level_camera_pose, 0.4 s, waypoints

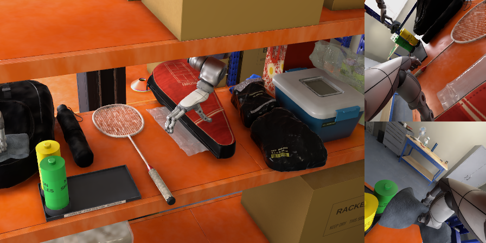R -477 807 1044, 5 99 -9, 45 -10 -88, 13, tips 14 24 134, 25 52 135, 7 55 137, -11 54 132. L 74 949 1400, 10 98 -18, 88 0 48, 104, tips 6 34 118, 25 -136 118, 6 -136 118, -11 -137 115. Base. Camera 1064, 3 55 83, 100 -5 0
R381702511505599491545490412013t500500500i500500500m500500500r500500500 L519737600510598482588500548104t500500500i500500500m500500500r500500500 B500500500

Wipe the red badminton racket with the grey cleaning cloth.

R386699514505599491545489411000t507553477i492475486m498483490r500497499 L519736600t500496506i500506505m500505505r500506505
